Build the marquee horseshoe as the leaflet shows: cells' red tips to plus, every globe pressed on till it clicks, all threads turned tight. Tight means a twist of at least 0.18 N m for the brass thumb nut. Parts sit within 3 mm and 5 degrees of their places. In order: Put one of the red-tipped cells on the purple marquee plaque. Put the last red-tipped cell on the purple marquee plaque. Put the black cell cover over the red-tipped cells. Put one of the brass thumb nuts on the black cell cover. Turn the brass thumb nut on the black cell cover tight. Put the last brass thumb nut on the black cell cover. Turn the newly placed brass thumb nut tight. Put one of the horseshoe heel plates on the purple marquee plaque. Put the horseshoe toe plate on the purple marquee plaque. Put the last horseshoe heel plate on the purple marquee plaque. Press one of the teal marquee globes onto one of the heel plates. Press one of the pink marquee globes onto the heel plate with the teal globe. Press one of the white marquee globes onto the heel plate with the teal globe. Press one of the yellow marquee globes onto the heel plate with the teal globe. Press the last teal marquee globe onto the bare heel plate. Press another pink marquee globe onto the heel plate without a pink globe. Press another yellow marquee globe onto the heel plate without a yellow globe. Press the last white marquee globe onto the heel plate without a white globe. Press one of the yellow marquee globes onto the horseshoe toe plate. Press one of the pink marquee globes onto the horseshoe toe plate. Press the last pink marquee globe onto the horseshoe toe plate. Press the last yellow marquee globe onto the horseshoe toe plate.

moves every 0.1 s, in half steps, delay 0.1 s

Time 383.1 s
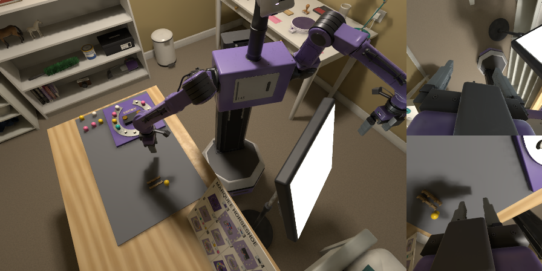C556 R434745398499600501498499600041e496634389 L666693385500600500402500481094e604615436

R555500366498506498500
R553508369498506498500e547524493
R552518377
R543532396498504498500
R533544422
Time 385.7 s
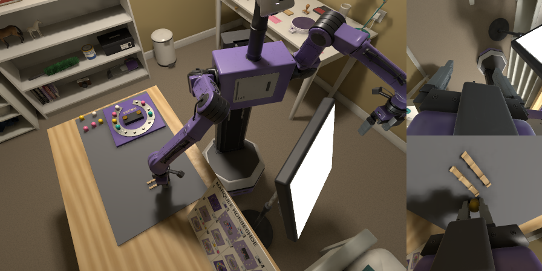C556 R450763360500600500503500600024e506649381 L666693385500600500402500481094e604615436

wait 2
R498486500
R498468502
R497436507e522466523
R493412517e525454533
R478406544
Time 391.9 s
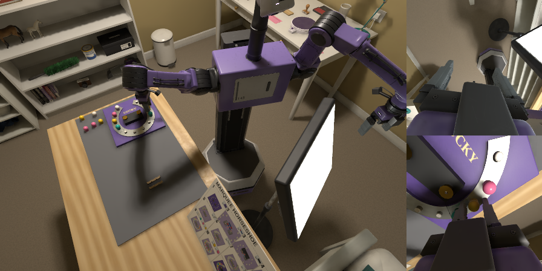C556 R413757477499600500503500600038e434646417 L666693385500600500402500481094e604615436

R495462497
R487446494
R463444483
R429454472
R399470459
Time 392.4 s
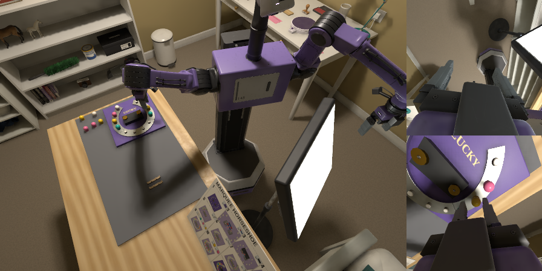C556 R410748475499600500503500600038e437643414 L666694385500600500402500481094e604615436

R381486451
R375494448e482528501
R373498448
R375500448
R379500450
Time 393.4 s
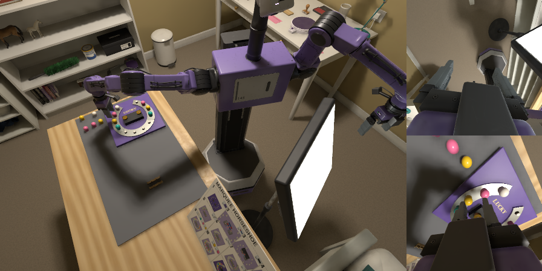C556 R365745457500600500504500600038e430653418 L666693385500600500402500481094e604615436

R487500494
hold
hold
hold
B500500501
B500500509
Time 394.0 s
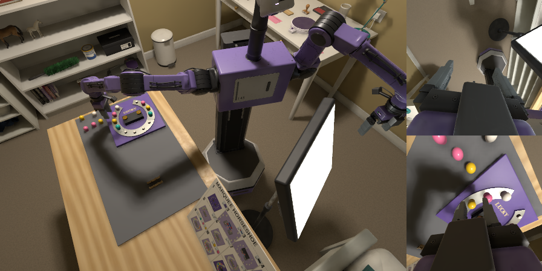C556 R362745456499600500504500600038e429655419 L666693385500600500402500481094e604615436

B500500524
R500500498 L502500502 B500500542
R501498496 B500500556
L504502501 B500500564
R502498498 B500500567
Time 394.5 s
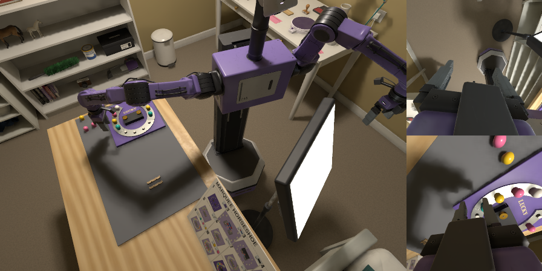C556 R365745435499600499492501600038e436655406 L675693398500600500404500470094e608615442

L502500502 B500500565
R500500500 B500500557
B500500545
R500500502 L498500500 B500500529
R498500502 L498500498 B499500513
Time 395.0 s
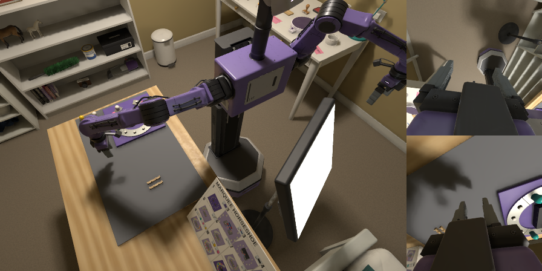C556 R380745393499600500470500595038e454654382 L690694430500600499414500449094e613615456

R497502505 L495498497 B494500502
B485500499
L496498503 B475500500
B465500501
B456500501
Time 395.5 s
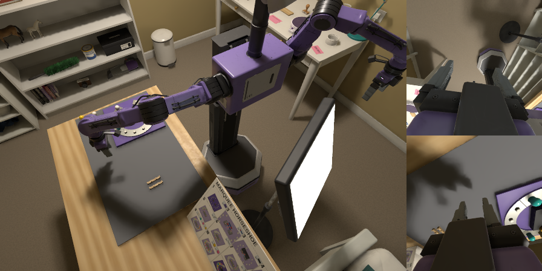C556 R376745398499600500469500595038e453655385 L686694436500600500414500448094e611615462

R499498504 B448500502
B441500502
B436500502
B433500501
B432500501
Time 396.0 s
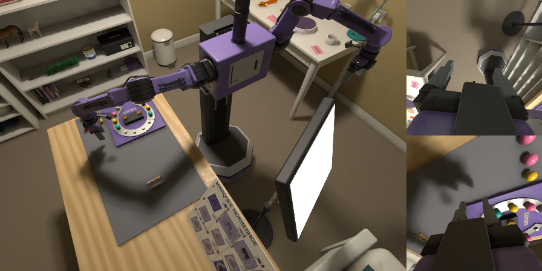C556 R363745421499600500468500595038e438655410 L672694460500600500415500448094e596615487

B432500501
B434500501
B437500501
B442500501
B449500501
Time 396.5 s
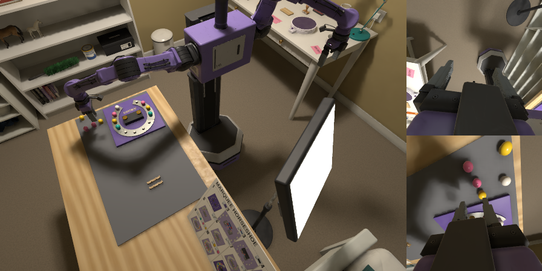C556 R344745451500600499468500595038e420655440 L653693492500600499415500448094e577615518

B457500501
B466500501
L503502495 B476500500
B487500500
hold
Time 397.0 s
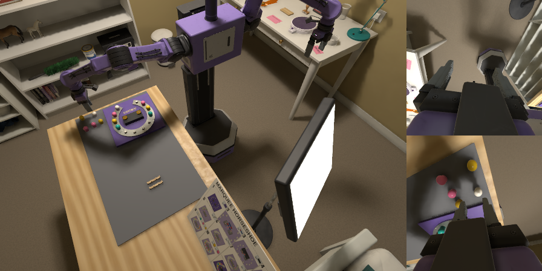C556 R333745470500600499468501595038e409655458 L642693512500600499415500447094e566615536

hold
hold
hold
hold
hold
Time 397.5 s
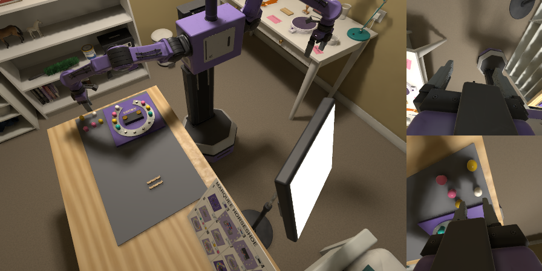C556 R333745469499600500468500595038e409655459 L642694511500600500415500447094e566615537

hold
hold
hold
hold
R499512504500500500503
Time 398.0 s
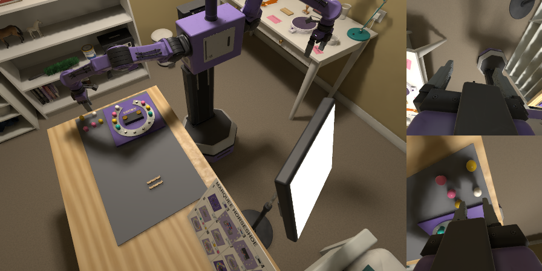C556 R333745470499600499468500595038e408655459 L642694511500600500415500447094e566615537

R497524507
R495542509502500498500
R494550511
R493546509
R495536507
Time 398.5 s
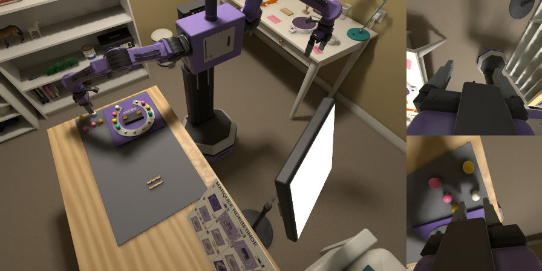C556 R332752471501600500468500595041e406658460 L642693511500600500415500447094e566615537

R499520504
hold
hold
hold
hold
R500510500500500502500
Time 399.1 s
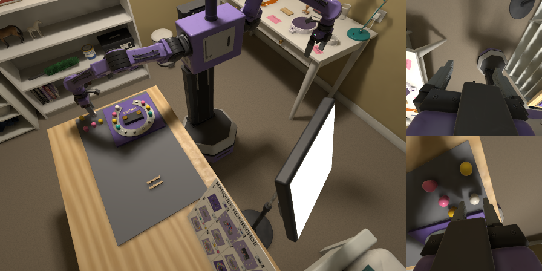C556 R332755472500600500468500595041e404660461 L642693511500600500415500447094e566615537

R500520502
R500532502
R500536502
R500534500
R500524500
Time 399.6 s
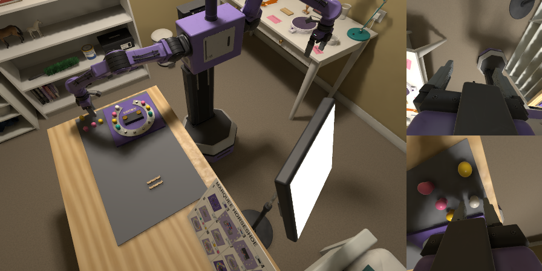C556 R332759472500600500468500595041e403662461 L642693511500600500415500447094e566615537

R500514500
hold
hold
hold
R500500500498500500460
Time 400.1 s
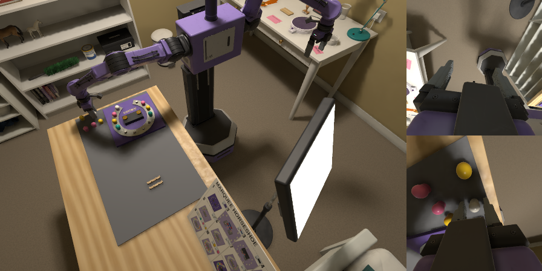C556 R332763472500600500468500595041e403664461 L642693511500600500415500447094e566615537

hold
hold
hold
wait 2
R500488500
R500472500
